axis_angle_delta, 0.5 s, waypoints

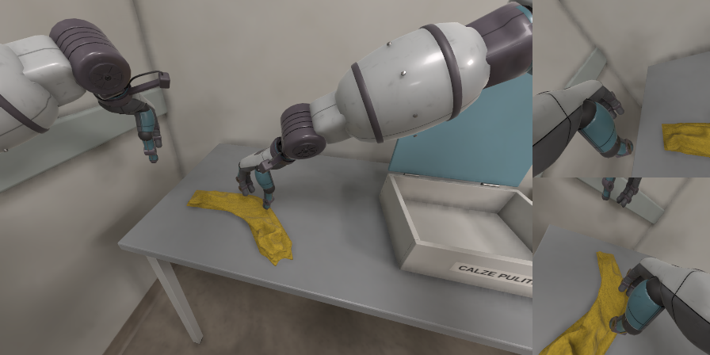R 714 -69 870, 0 1 -100, 83 55 1, 60, tips 22 18 154, 30 99 155, 6 98 154. L 815 195 994, 1 1 -100, -98 -18 -1, 60, tips 21 -17 154, 30 -98 155, 6 -98 154. Base. Head -10 35. Camera 264 -16 1250, 81 -14 -57, -18 -98 0

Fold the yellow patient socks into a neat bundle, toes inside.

right position: 1.1 0.2 -0.5; rotation: -0.05 -0.08 -1.00 3.4; gripper: 6.0; thumb: 0.0 0.0 0.0; index: 0.0 0.0 0.0; middle: 0.0 0.0 0.0
left position: 0.0 0.0 0.0; rotation: 0.86 -0.16 0.48 0.1; gripper: 6.0; thumb: 0.0 0.0 0.0; index: 0.0 0.0 0.0; middle: 0.0 0.0 0.0
base: 0.0 0.0 0.0
head: -0.1 0.0
